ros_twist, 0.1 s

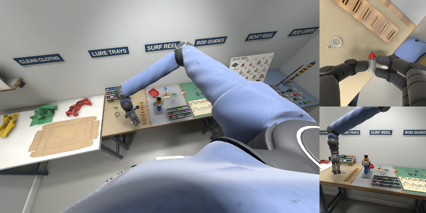R 591 91 73, 0 0 -100, -87 -49 0, 12, tips 0 -20 159, 15 14 161, -15 15 161. Head -15 56. Camera 127 -22 937, 53 -14 -83, -26 -97 0

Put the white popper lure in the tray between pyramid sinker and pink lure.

twist: {linear: {x: -0.053, y: -0.165, z: -0.001}, angular: {x: -0.02, y: -0.02, z: -1.43}}
gripper: {position: 0.000}
thumb: {thumb_x: 0.000, thumb_y: 0.000, thumb_z: 0.000}
index: {index_x: 0.000, index_y: 0.000, index_z: 0.000}
middle: {middle_x: 0.000, middle_y: 0.000, middle_z: 0.000}
head: {pan: 0.00, tilt: 0.00}
